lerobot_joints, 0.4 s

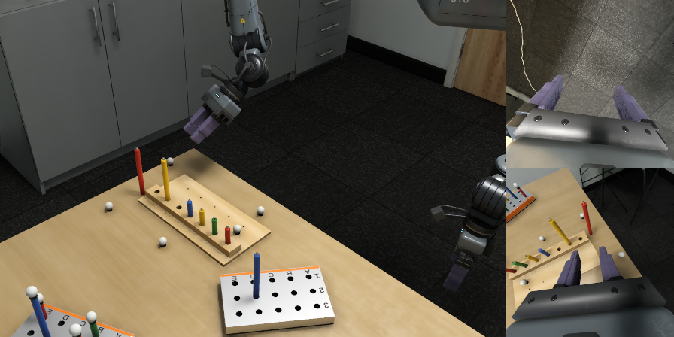R joints -16 104 -71 119 40 -53 -59, 224 -641 883, 47 -61 -64, -79 -61 0, 36. L joints -2 -5 -28 86 -1 -78 102, 383 2 703, 8 -15 -99, -95 27 -12, 94. Torso joints 462. Base. Camera 1294 -296 1594, -79 -15 -59, -19 98 1
{"right_j1.pos": -16.3, "right_j2.pos": 104.0, "right_j3.pos": -70.6, "right_j4.pos": 119.0, "right_j5.pos": 40.4, "right_j6.pos": -52.8, "right_j7.pos": -58.7, "right_grip.pos": 38, "left_j1.pos": -2.5, "left_j2.pos": -4.6, "left_j3.pos": -27.6, "left_j4.pos": 85.7, "left_j5.pos": -1.2, "left_j6.pos": -77.7, "left_j7.pos": 101.9, "left_grip.pos": 100, "t1.pos": 461.6, "forward.pos": 0.0, "left.pos": 0.0, "turn_left.pos": 0.0}

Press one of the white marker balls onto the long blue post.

{"right_j1.pos": -17.9, "right_j2.pos": 97.5, "right_j3.pos": -74.0, "right_j4.pos": 104.7, "right_j5.pos": 38.3, "right_j6.pos": -47.4, "right_j7.pos": -49.3, "right_grip.pos": 38, "left_j1.pos": -2.5, "left_j2.pos": -4.6, "left_j3.pos": -27.7, "left_j4.pos": 85.7, "left_j5.pos": -1.1, "left_j6.pos": -77.7, "left_j7.pos": 101.9, "left_grip.pos": 100, "t1.pos": 461.6, "forward.pos": 0.0, "left.pos": 0.0, "turn_left.pos": 0.0}
